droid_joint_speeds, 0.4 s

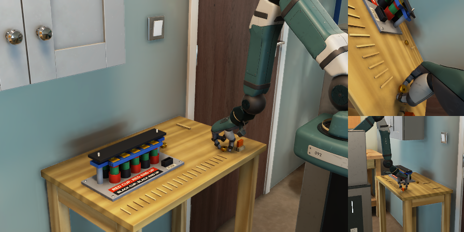R joints 103 41 134 -36 -27, -40 -428 17, -29 -4 -96, 15 -99 0, 12, tips 15 27 124, 15 65 126, 6 43 74. Torso joints 657. Base. Camera 1068 294 628, -71 -61 -35, -66 75 2

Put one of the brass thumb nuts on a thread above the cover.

[0.00, -0.10, 0.04, 0.06, 0.00, 1.00, 0.003, 0.022, -0.005, 0.004, -0.021, -0.006, 0.000, 0.000, -0.010, 0.000, 0.000, 0.000, 0.000]
